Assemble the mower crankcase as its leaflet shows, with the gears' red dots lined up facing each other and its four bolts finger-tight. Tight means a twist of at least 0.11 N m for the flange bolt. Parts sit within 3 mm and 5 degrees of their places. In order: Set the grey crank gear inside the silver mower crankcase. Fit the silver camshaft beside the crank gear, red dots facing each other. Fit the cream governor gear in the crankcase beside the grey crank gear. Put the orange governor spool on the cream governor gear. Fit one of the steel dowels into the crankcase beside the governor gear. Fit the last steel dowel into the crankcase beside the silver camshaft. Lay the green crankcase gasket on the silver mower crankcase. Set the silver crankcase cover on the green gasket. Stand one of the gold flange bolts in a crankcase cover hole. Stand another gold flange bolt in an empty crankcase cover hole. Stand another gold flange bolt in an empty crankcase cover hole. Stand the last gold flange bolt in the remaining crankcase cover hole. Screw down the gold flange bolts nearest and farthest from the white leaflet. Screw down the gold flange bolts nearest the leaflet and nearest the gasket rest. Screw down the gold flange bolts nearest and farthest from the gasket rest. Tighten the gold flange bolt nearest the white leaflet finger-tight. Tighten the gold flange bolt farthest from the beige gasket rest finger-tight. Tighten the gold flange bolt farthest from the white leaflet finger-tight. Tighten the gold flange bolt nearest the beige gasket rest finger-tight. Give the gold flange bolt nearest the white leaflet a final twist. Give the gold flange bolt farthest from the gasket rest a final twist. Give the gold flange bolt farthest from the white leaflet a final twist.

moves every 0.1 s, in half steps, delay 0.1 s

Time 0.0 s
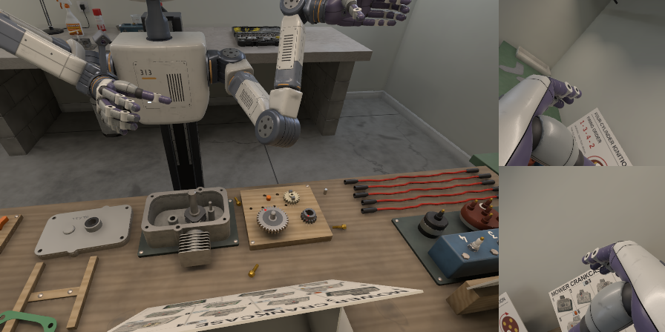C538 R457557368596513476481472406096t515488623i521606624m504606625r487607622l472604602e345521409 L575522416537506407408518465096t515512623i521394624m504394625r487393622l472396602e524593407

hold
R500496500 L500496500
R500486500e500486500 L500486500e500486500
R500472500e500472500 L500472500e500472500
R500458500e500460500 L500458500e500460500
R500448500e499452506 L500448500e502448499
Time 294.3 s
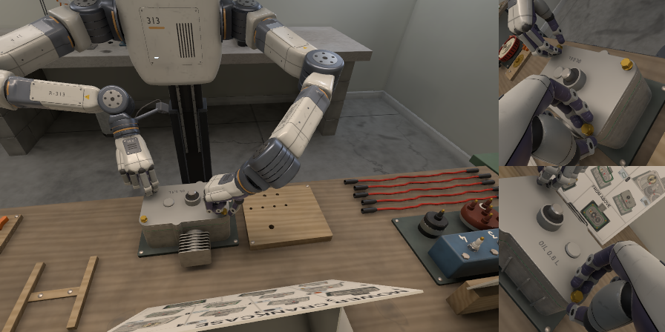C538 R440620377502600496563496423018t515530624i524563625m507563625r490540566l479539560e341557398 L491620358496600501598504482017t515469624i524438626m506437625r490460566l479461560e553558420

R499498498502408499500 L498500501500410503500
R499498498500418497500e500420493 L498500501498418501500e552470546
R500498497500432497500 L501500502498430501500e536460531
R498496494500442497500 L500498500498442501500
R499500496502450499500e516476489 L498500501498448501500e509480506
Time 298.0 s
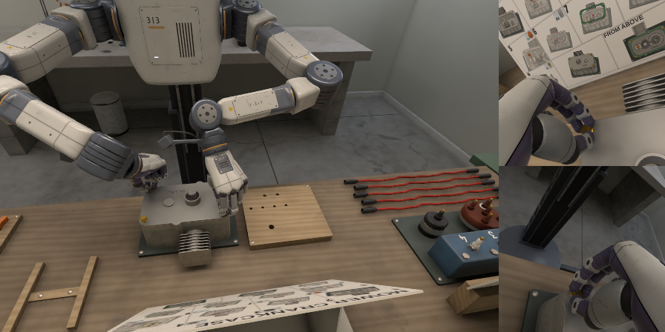C538 R440621376501600505522495598000t516540623i524555624m506556624r490540561l479539556e368554385 L490620359502600495454505589004t515463624i524444625m506444625r490460566l479461559e553566422

R500506503502582499500t500505499m500498500r500500497l500500498 L503504498500582500500t501493497l501500497
R498506504502598499500l500500498e409500534 L504504499500596500500t500495498i499501499l501499497
R500506503502600499500r500501498 L504504499500600500500t500495499i500503499m501502499r500500497l501499498
R502508503502592499500t500506498i499498499r499501498l500501498e423484537 L503504498500592500500t500494499i500503499l501499498
R502508503502584499500m500498499 L503506498501584502500i499503499m500502499r500500497l500500498e521452512
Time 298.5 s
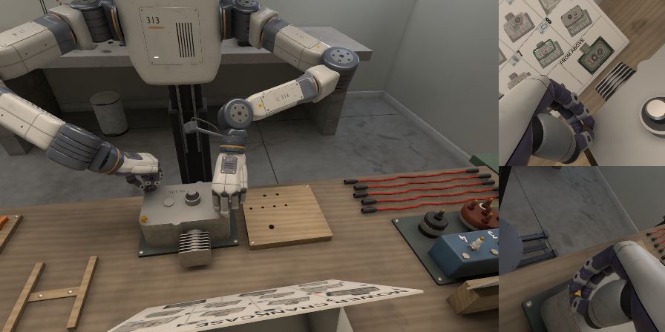C538 R439620376504600503576495565000t516540623i524555624m506554624r491540558l478540553e352554391 L490620359500600496517504598000t516460623i523446625m506446624r490460563l479460556e564559431

R502508503500576500500r499501499 L504506495500574503500i499503499r500500497l500500498
R501508502500570500500i499498500l500501499e468466517 L503504493500568503500t499499500i499502500m501500500l500500498
R503506500499562498500r500502499e476460512 L501504492498562501500t499501500i499501500m501499501r499499498l500499498
R502506499500560497500 L499502491498560501500t499502500l500499499e491494487
R503506500500558497500e497464502 L497502492498558501500t499501500i499498500m500496502r499499501l501500501e486506483
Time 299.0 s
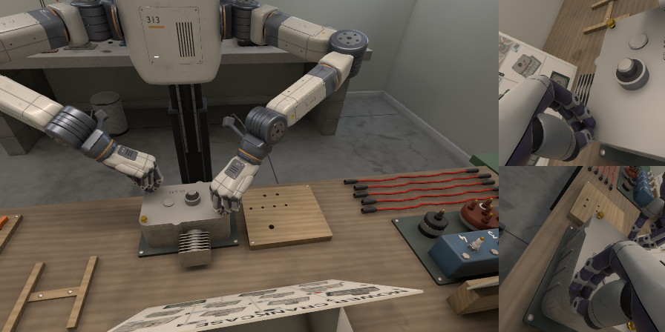C538 R439621377504600499600496501000t516540622i523554624m506553623r490543556l477542551e340544397 L492620359497600497576504565000t516460623i524447625m506449623r490459558l478459553e566550431

R503506500502554499500 L497502495500556500500t500500501r500500502l501501502e483516483
R506506501500552500500t500505499 L497504495500554500500r500500503l501501503
R504508499500558500500 L498506497500558500500t500497500
R504508499499570498500 L499506498503572500500t500498499
R504508499499582498500 L499506498503582500500t500499499
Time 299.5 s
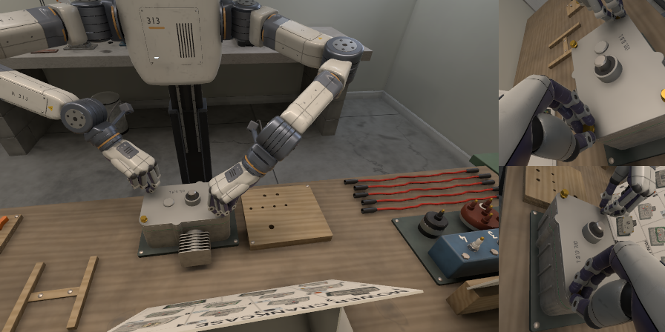C538 R439621377503600498591496459000t516541623i523554624m506553623r490543556l477542551e339545398 L491620358495600498596505527003t515462624i524444625m505446624r490459561l478460555e563554428

R505506497499594498500e534568489 L498506497502592499500i500501500r500500501e428514438
R507506495499598498500 L499506496500598500500m501499500l501500501
R508506494497600500500 L501506494500602500500t500494499i500502500m501501500
R508506494498600501500e597556461 L500506497502600499500t500491498i499504499m500503499r500499498l501500498e392496437
R507506493500602500500t499503499m501501501e607550464 L500506497500602497500r500500497
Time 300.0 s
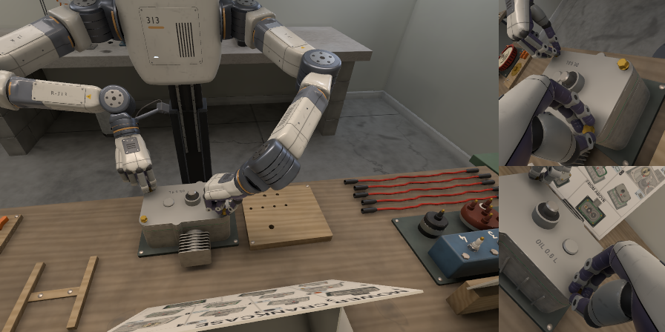C538 R439621378502600495535495407000t517542623i524554625m505552623r490543556l477542551e347562395 L491620358495600502587506451005t516464624i524444625m506444625r490459562l478460557e544558414

R506506491500596500500t499502499m501502501 L500506497500594497500t500494498i499502499m500502499r500500497
R504506492500564500500t499502500i499499500r500500501l501500501 L499510498502562496500t500498499i499500499m501500499r500499497l500499498
L502512499502526496500t500502500i500501500m501500500r500499499
R501506492501506502500t500504499i499498499m500501500 L503512498t500503501i500499501m500498501r500500501l501500500
Rt500503499m500501501 Lt500500501i500501500m500500501l501501501
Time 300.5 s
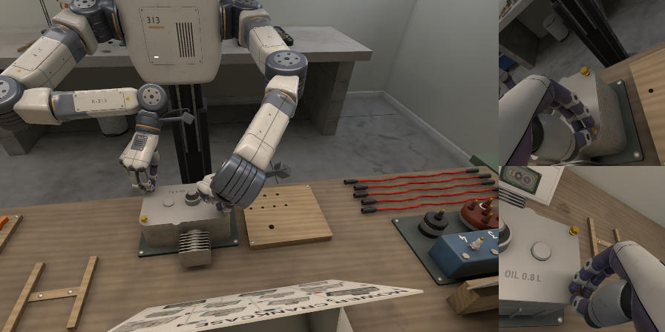C538 R440621378499600494474494404000t516542623i524555625m506552623r490543557l477542552e366571390 L490619358497600504541505409000t516459622i524446625m506446624r490458559l478459553e525556405

Rt500501500i499498499r500499500 Lt500497499m500501499r499500500l501500500
R500504493t500500501i499499500m501502502r500499501l501499501 Lt500498499m500501499r499500500l501500500
R500502493t500495501i500502500m501506502r500498504l501499503 Lt500504500i500496500m500497500r500500502l500500502
R501500494t500491501i500506500m501511502r500498507l501498506 L502508499t500510502i500492501m500492501r500501505l500501505
R503498493t500490501i500506500m501512502r500498507l501498506 L502506496t500512502i500491501m500491501r500501506l500501505
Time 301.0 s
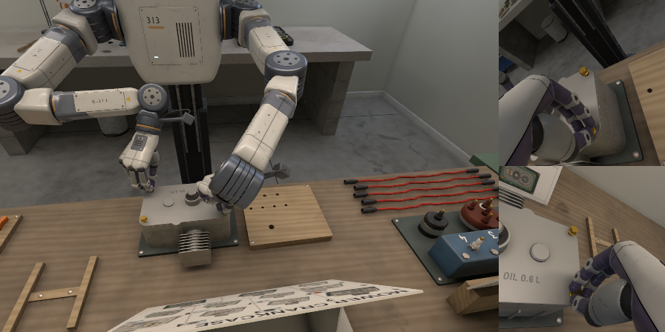C538 R440620377498600495473495404001t515539624i524557625m506553624r490541559l478540554e366571390 L491619358497600505541505409000t515458622i523445625m506444624r490459561l479460555e525556404

R502498496500496500500r500499505 L503506498500496500500t500512503
R499498498500490500500l500500502 L500502500500492500500i500497500
R498498501500468500500i500501500 L501498502500468500500
R498500501500434500500e433460513 L501500502499434498500e572502525
R497500500500408500500 L506500501499406498500t500499500
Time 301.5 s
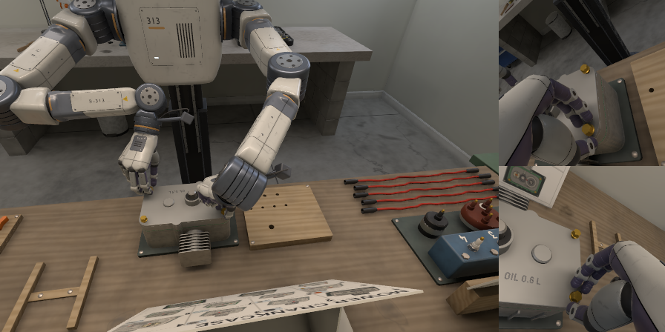C538 R440620377499600495487495401017t515531624i524563625m507563625r490540566l479539559e360567391 L491620358497600504554505416019t515471625i524437625m506436625r490460566l479461559e532557407

R497500500500396500500 L504498502500396500500
R498498501500396497500e405444539 L502498503500396503500e608502566
R497500502500394497500 L502498503500394503500
R496500501500400497500 L500498503498400501500
R497500500502408499500 L500500503498408501500e570480558
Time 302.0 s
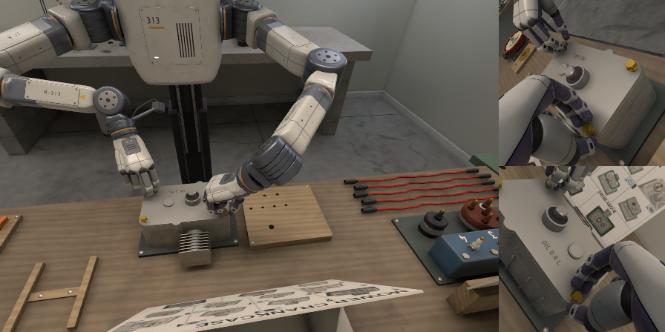C538 R440620377503600496569495428017t516531624i524563625m507563625r490540566l479539559e339553399 L491620358496600501599504489018t515470625i524437625m506436625r490460566l479461559e557557423

R500498497502418499500e497422492 L498498501498416501500
R499498496500432497500e520416483 L500500500500430503500e536460531
R498498494500444497500 L500500500500442503500
R498498494499450498500e515476490 L501500502498450501500e511480509
R499500496500452500500e502528499 L500500503499452498500e508458504
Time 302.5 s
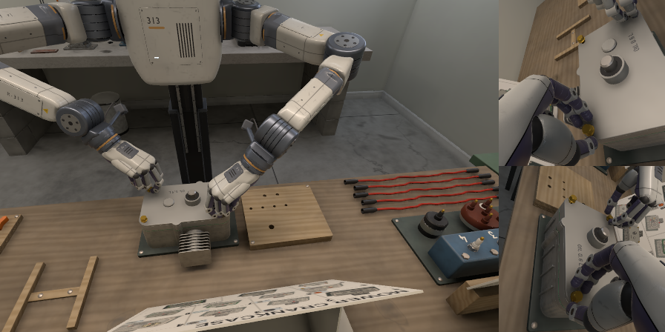C538 R440620377505600499598495482017t516531624i524563625m507563625r490540566l479539559e341538396 L491620358496600498587505550018t515470625i524437625m506436625r490460566l479461559e565549430

R500502500500448500500e497562502 L498500501500450500500e504464502
R500500500502444499500e503570500 L496498501500446500500e506498508
R499500498502444499500e512564496 L497502502501444502500e510542518
R502500499500442500500 L500500500500440500500e504570517
R503500498500428500500 L502500499500426500500
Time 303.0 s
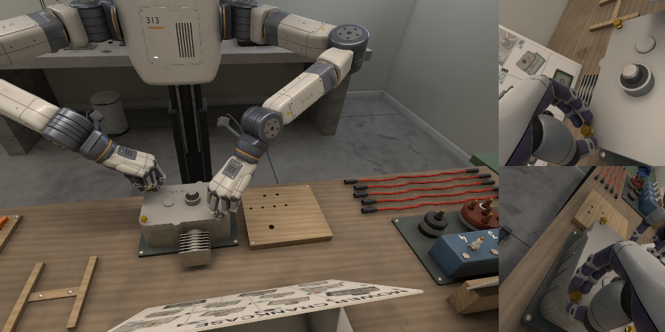C538 R439620376505600501596495527017t516531624i524563625m507563625r490540566l478539559e343552396 L490620359497600497556504583018t515470625i524437625m506436625r490460566l479461559e567552432

R503500498500410500500 L500500497499410498500
R502500496500402500500 L498500497497402500500
R500502497500398500500e593506459 L496500498499398498500
R500502497500396500500 L496500498500396500500
R503500498498400501500 L497500500500398500500e420526439
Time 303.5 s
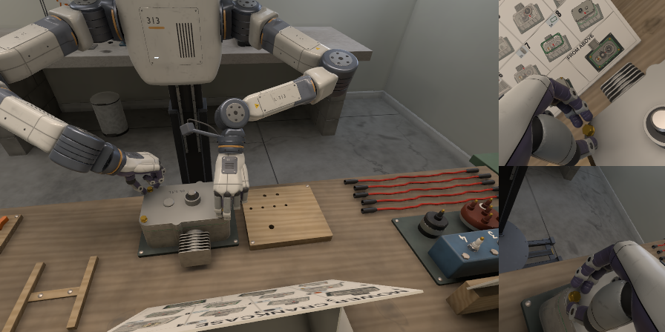C538 R440620376504600505547494588017t516531624i524563625m507563625r490540566l478539559e363556387 L490620359500600495480505598018t515470625i524437625m506436625r490460566l479461559e556564425

R502502499500432503500 L498502501500432497500
L498502501500470497500
R497506500 L500504500
R500510500498500501500
R500510500 L500504500
